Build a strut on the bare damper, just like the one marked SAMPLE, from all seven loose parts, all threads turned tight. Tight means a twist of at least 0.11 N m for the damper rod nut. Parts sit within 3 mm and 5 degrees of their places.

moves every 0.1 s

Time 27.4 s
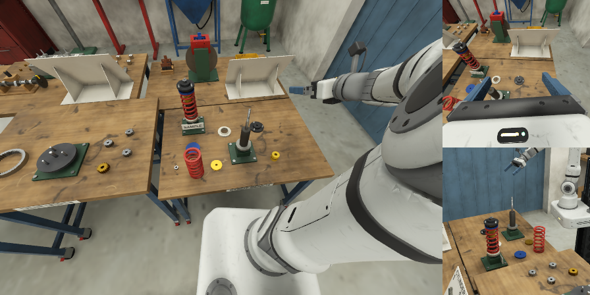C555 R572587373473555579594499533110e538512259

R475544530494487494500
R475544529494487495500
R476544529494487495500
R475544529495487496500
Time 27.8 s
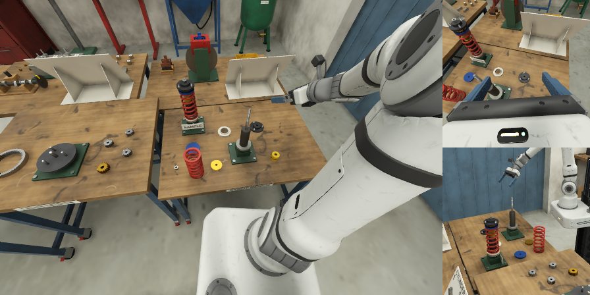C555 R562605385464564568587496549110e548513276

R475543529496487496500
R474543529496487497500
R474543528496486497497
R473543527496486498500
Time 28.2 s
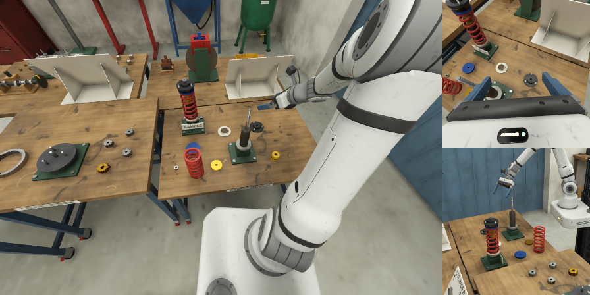C555 R552622397455569557576496565108e554519296

R472542526497487498500
R470542525498487499500
R469542524498487499495
R468542522498486500500
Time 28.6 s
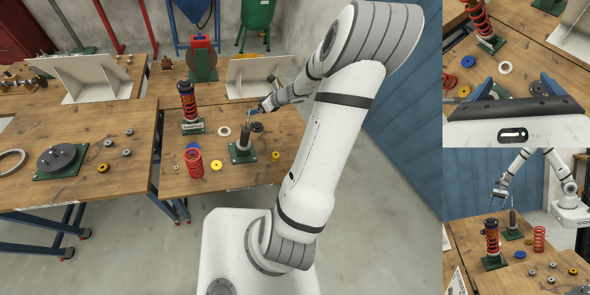C555 R540639407447572545562497578102e555529316

R467542519499486500500
R465542516499487500500
R464543513499487501500
R464543511499487502500
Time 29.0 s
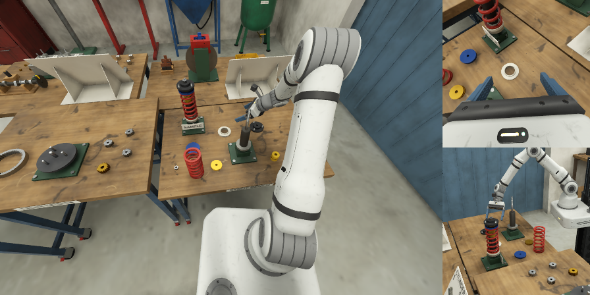C555 R526656413439572533546499589102e553542333

R464544508500487502497
R465544506500487502497
R465545504501487503500
R469541503501488503500
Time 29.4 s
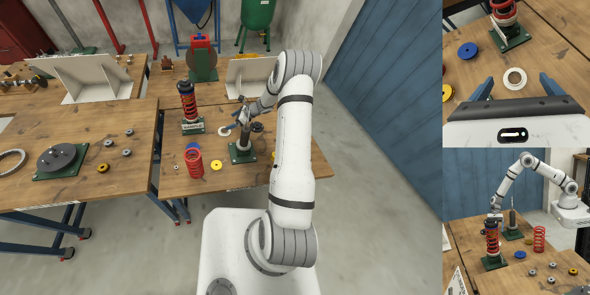C555 R511674415432570521529500596099e548557346

R474536502501490503500
R483523501501494502500
R492511500
R499501500500500500500
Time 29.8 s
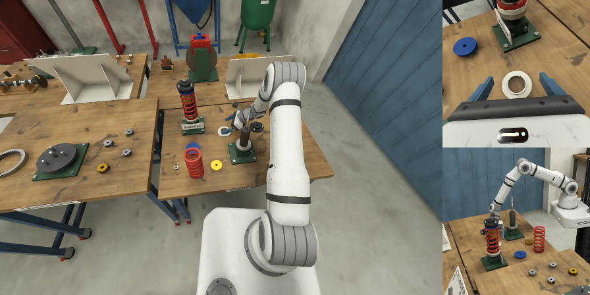C555 R505683416429568516522500597099e545568352

R500499499
hold
R500502500
R499511500
R498520500
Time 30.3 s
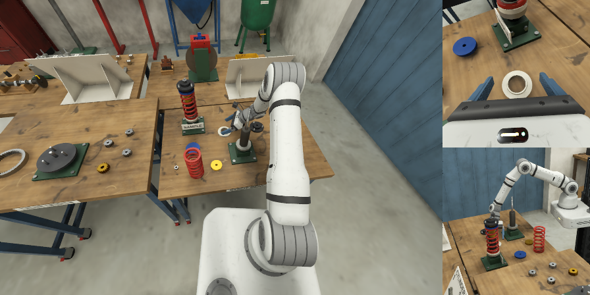C555 R505684416429568516522500597099e545569353

R498523499
R499518499
R500512499
R500507500
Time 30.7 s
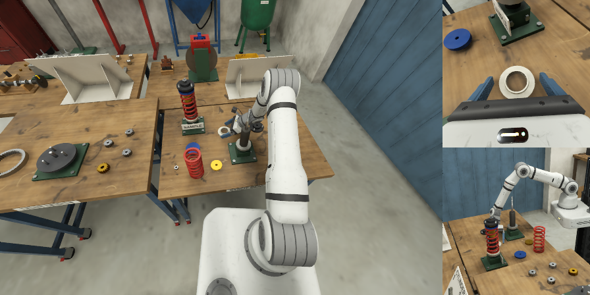C555 R505692416429568516522500597099e545574355

hold
hold
R501499500500499500464
hold
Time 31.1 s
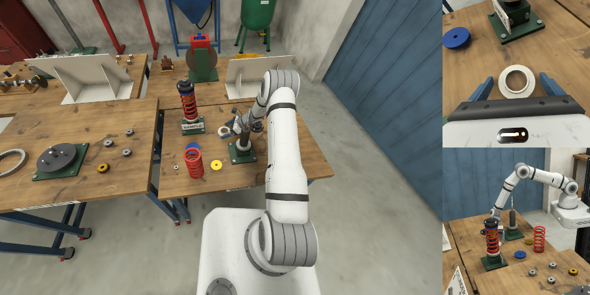C555 R505692416429569516522500598099e545575355

R500500500
hold
hold
hold
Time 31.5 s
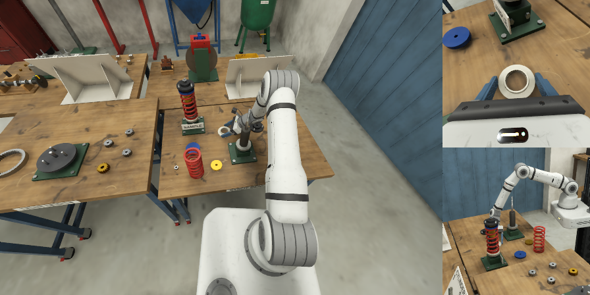C555 R505692416429568516522500598079e545575355

hold
hold
R502486500501502500500
R503471501501505500500
R506455501500507500500
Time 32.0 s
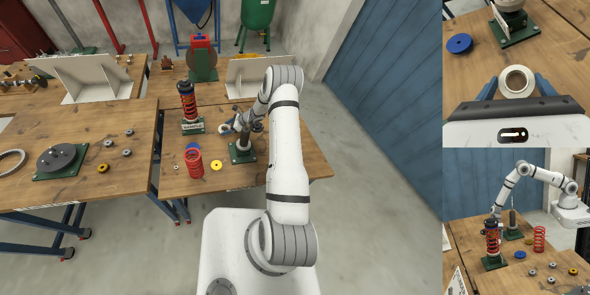C555 R506685416430568519526499597079e545570353

R508449499499507500500
R511444498500508500500
R512443497500508500500
R512443495500508500500
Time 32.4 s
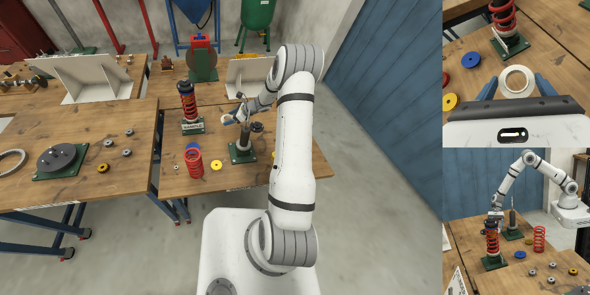C555 R510663415432568527536500593079e546553343

R513444494500508500500
R513444492500509500500
R514445490500509500500
R514446487500509500500
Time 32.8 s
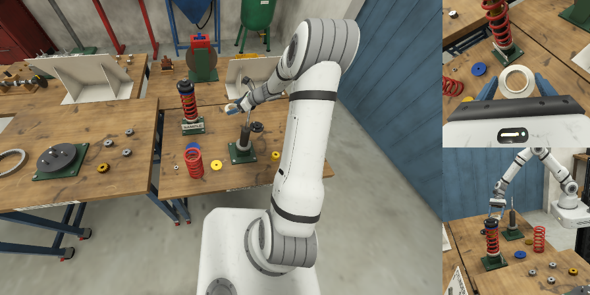C555 R515641412436568535548500588079e547537328

R514447484500508500500
R514447481500508500500
R515449478500509500500
R516452474500509500500
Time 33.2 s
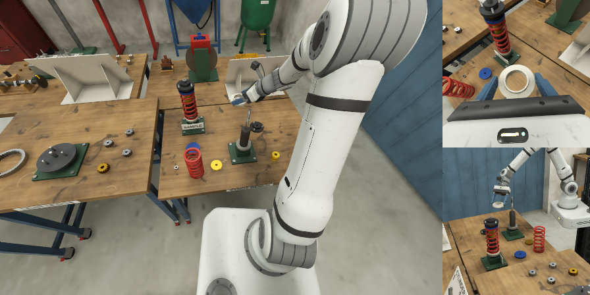C555 R521621403441568543558500581079e547524310

R516455469500509500500
R515461463499509500500
R515469458499510500500
R514486454500510500500
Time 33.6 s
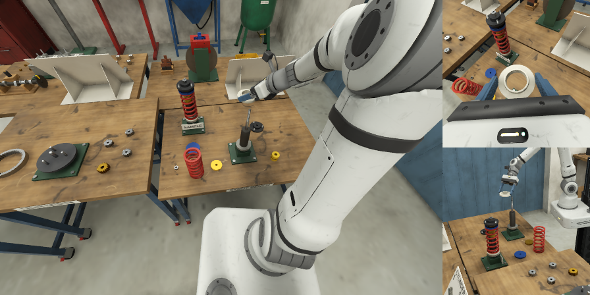C555 R527606388447568550569500573079e545515287

R511505455500509500500
R507530470500506500500
R503548488499503500500
R501558499
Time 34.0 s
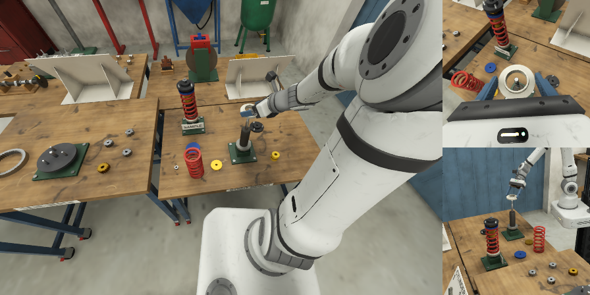C555 R530619378451568554574500567079e544513280

R500557501
R500550499
R500542499
R500524500
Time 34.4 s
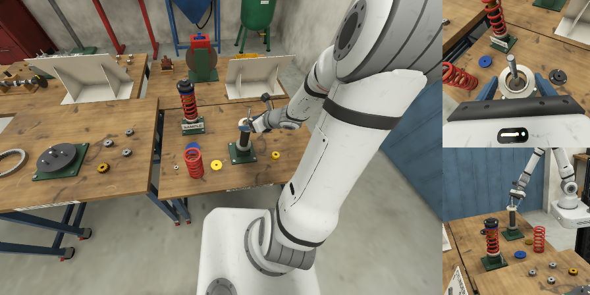C555 R530638378451569554574500567079e548518297

R500509499
hold
hold
hold
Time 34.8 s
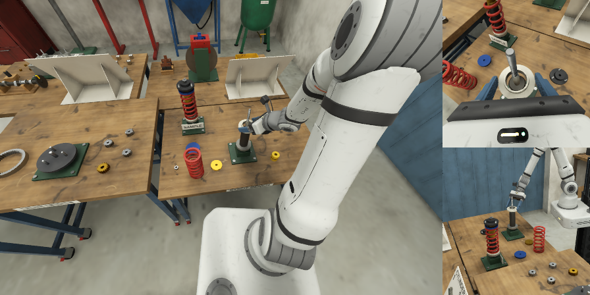C555 R530639378451569554574500567079e549519300

R499505501
R499511501
R499515502
R499514501
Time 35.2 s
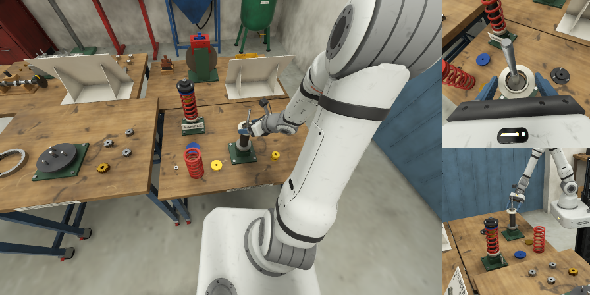C555 R530643379451569554574500567079e549521303

R499517500
R500524499
R500534500
R500541500
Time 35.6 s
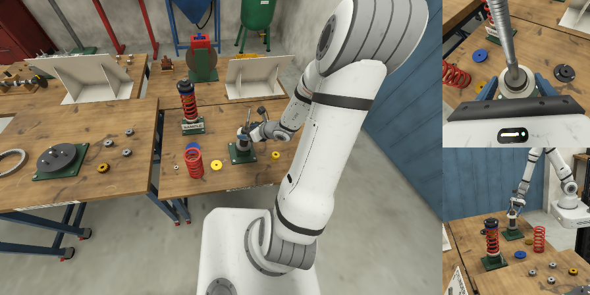C555 R530654379451569554574500567079e551526313

R500543500
R500540500
R500532500
R500523499
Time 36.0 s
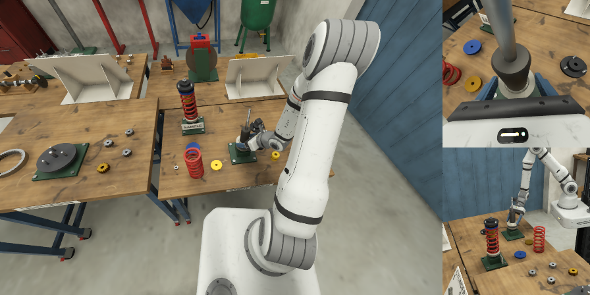C555 R530669379451569554574500567079e554537327

R500514499
R500508500
R500503500
hold
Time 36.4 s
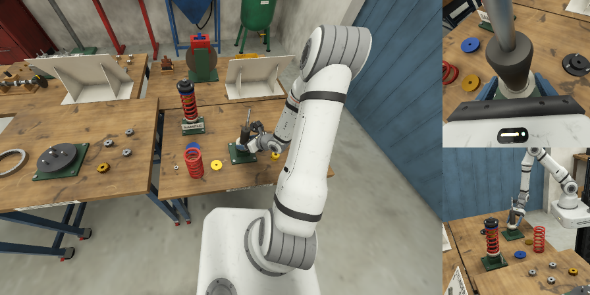C555 R530672379451568554574500567079e555540331

R500502500500500500500
hold
hold
R500502500500500500517
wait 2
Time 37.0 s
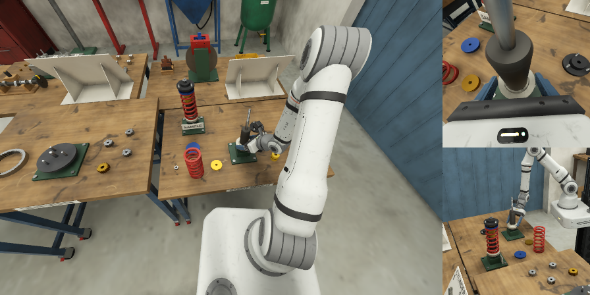C555 R530672378451568554574500567085e556541331

hold
hold
hold
hold
hold
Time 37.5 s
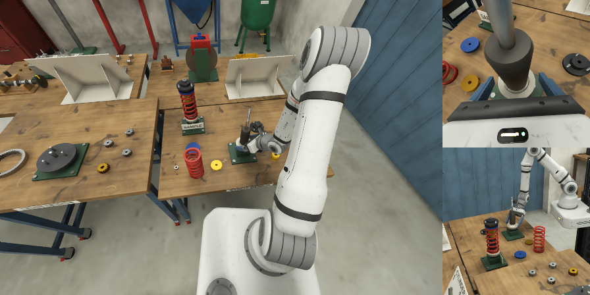C555 R530672379451568554574500567096e555541331

R512501490498503498500
R525503481495507496500
R539504478493510495500
R546505482492511494486
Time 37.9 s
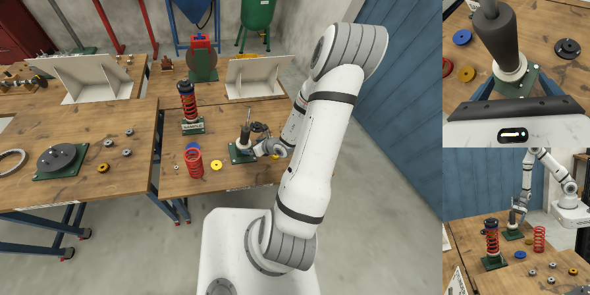C555 R540673372459574554580500560096e559539328

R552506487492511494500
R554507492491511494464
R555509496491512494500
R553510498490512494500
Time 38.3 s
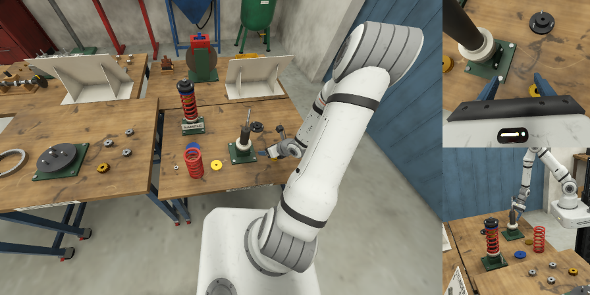C555 R561676369474583550589500546071e568537323

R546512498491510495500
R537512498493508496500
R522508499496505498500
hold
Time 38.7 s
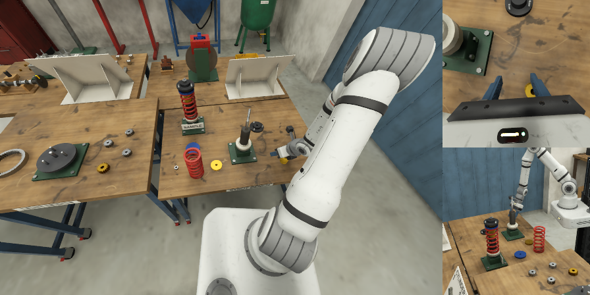C555 R574680368481587545593501538060e574539322

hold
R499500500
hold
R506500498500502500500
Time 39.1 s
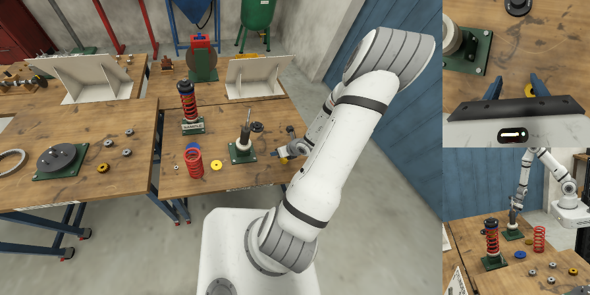C555 R574680368481588545593500538060e574539322

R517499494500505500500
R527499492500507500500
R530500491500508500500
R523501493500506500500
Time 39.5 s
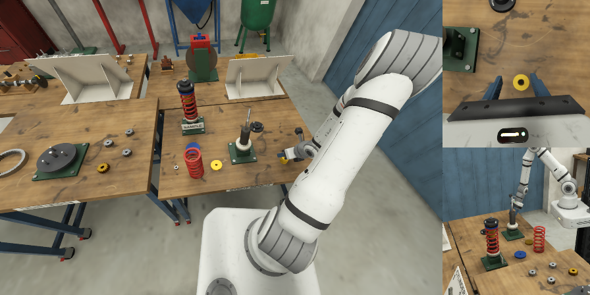C555 R584680365486588546596501529060e579539319

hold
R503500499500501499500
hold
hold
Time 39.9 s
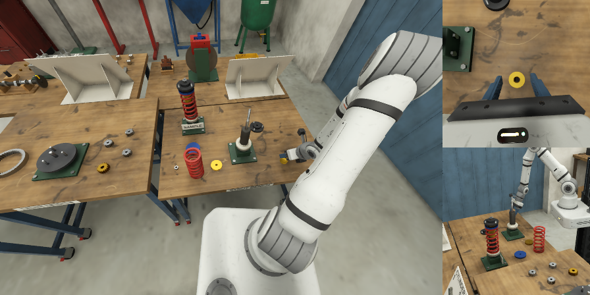C555 R586680365487588546596500527060e580539318

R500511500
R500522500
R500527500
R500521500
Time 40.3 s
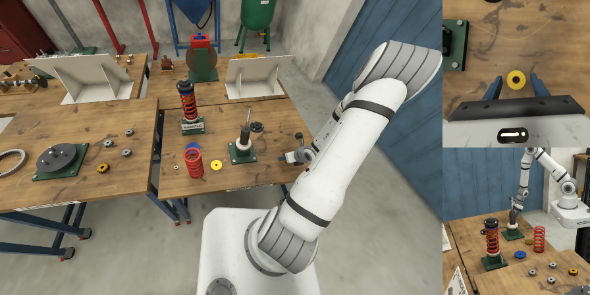C555 R586688365487588546596500527060e583545322

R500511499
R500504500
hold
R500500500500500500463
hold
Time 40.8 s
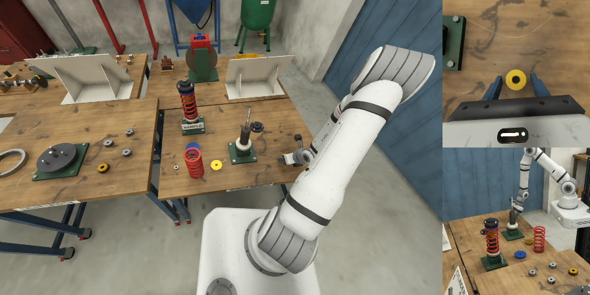C555 R586690365487588546596500527060e585547325

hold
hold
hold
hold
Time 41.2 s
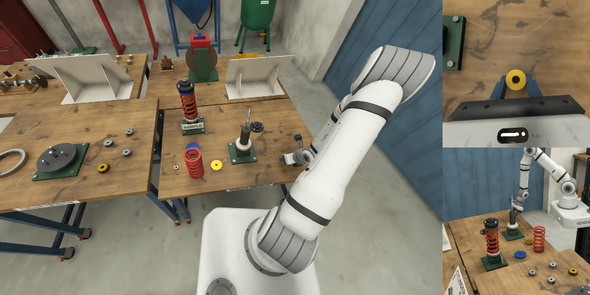C555 R586690365487588546596500527039e585547325

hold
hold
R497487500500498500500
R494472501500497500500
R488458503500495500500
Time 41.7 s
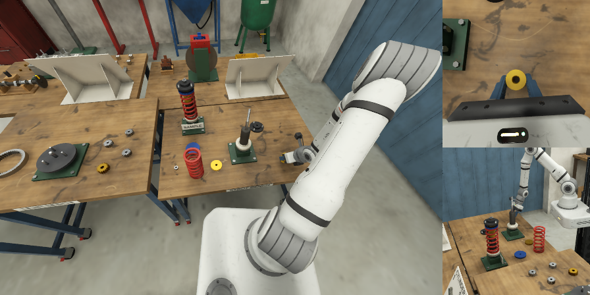C555 R585685365486588546596500529039e582543322

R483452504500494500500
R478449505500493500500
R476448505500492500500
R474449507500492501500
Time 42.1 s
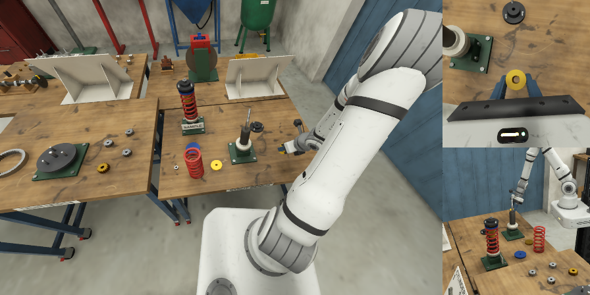C555 R577665367482588545593499538039e569528310

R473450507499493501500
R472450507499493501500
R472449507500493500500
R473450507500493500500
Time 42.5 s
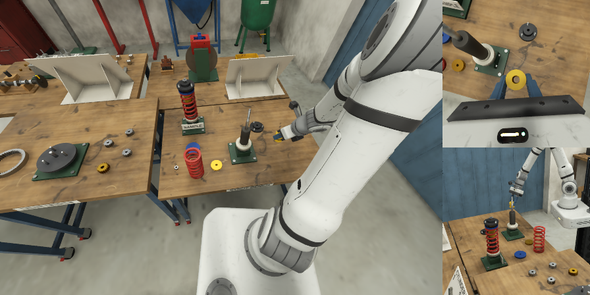C555 R566645370478588543588500547039e556519296

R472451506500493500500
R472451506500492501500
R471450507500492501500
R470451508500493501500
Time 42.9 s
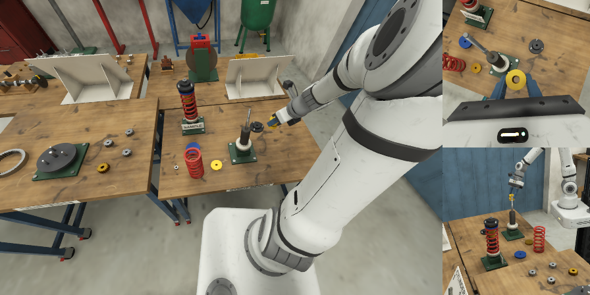C555 R555626372473588540583500556039e547514282

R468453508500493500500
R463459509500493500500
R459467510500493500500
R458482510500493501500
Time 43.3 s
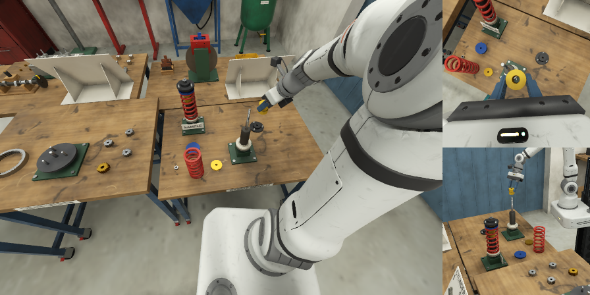C555 R540609376470588537577499563039e543512275

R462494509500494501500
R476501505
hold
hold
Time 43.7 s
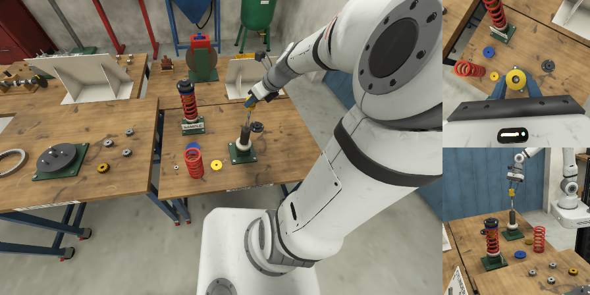C555 R530608378468588535574500567039e542513276

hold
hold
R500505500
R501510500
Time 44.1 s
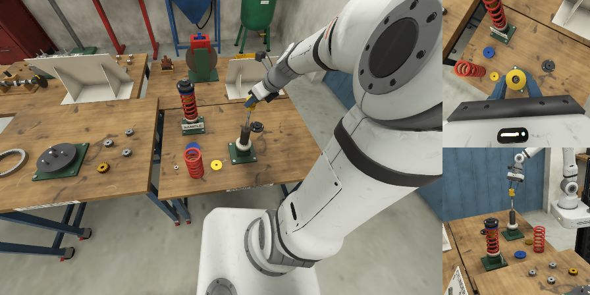C555 R530608378468588536574500567039e542513276

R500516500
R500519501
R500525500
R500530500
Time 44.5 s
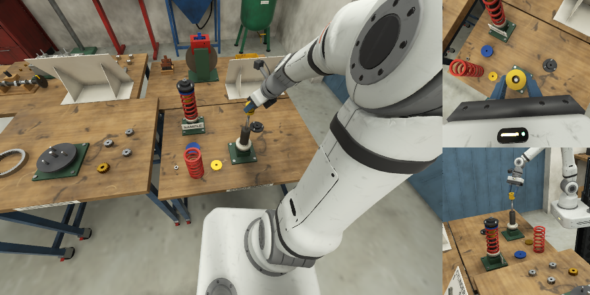C555 R530616378468588535574500567039e542513281

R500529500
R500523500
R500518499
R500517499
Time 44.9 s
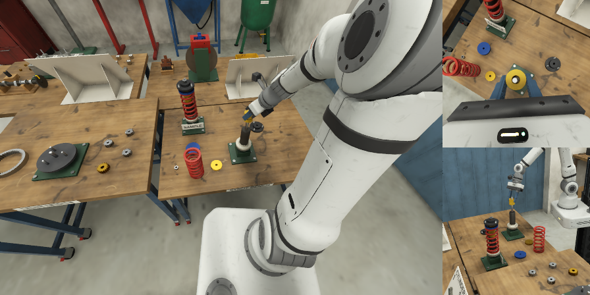C555 R530626378468588535574500567039e543515287

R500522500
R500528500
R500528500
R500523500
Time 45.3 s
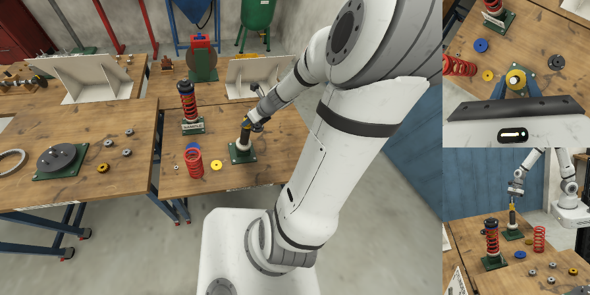C555 R530636378468588535574500567039e543517294

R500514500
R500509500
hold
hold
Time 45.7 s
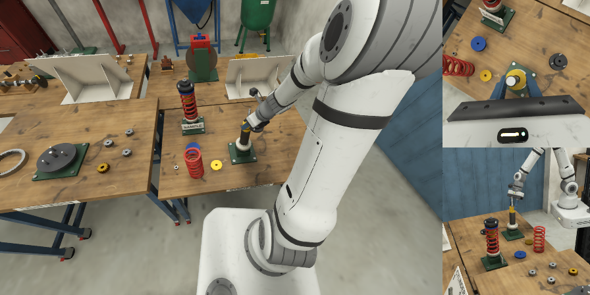C555 R530640378468588536574500567039e544518297

hold
R500500500500500500517
hold
hold
hold
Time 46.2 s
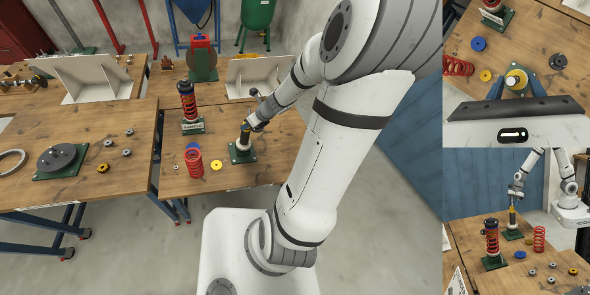C555 R530640378468588536574500567055e544518297

hold
hold
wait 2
R506495486500497500500
R509490471500493500520
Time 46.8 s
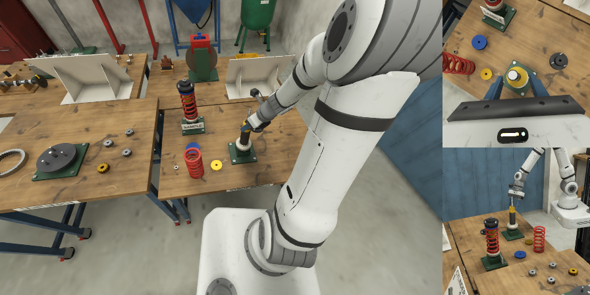C555 R532639374467588535572500569056e544518296

R502486458500491500500
R486487455500490500540
R468491461500489500536
R456496469500488500532
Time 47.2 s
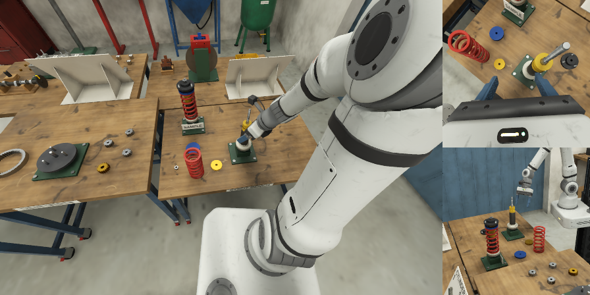C555 R524635359462587530562499578083e542514282

R449503478499488500500
R446507484499488500500
R445511488499488501500
R444513491500488501500
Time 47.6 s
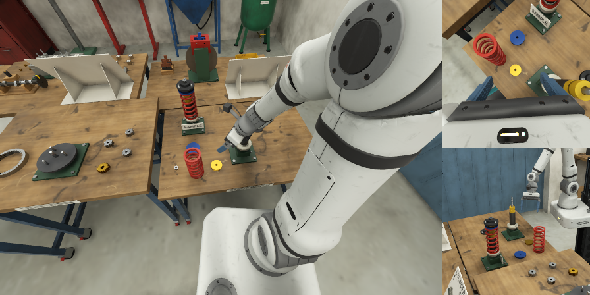C555 R503638352458588523548500587102e538513281

R444514493500487501500
R444515494500487500500
R445515493500488501500
R447515493500488501500
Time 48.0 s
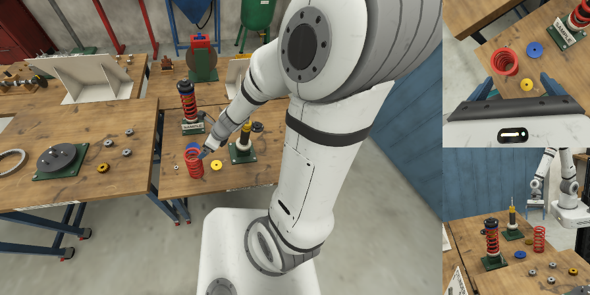C555 R482644349455588516533500594102e530516290

R453513493500489501500
R461510495500491500500
R477506497500495500500
hold
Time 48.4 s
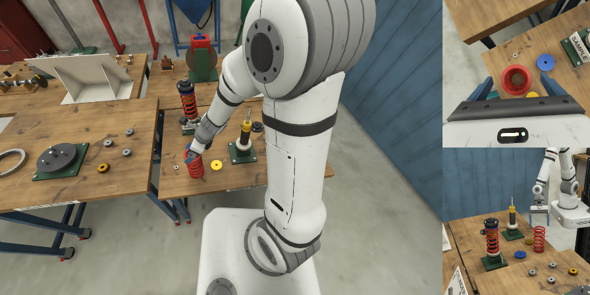C555 R469648347454588511523500597102e522519296

R499500500
R500499500500500501500
R499500500
hold
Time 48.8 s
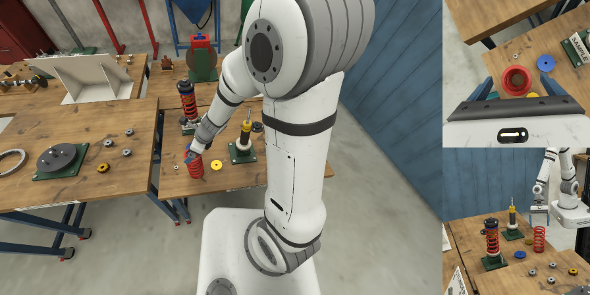C555 R469648348453588511523500597102e522519296

hold
R499508500
R499516500
R499522500
